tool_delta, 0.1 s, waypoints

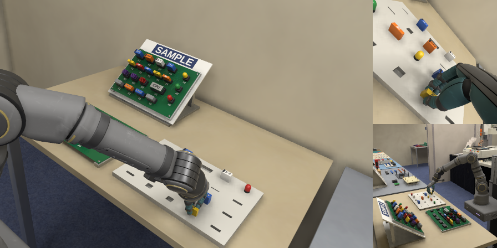R 96 565 540, 0 100 0, 58 0 81, 6, tips 13 29 105, 21 47 106, 6 48 106. Base. Camera 581, 7 52 85, 99 -14 0

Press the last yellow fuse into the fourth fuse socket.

R502501489500500500494t502522491i497490496m499491496 B500500500
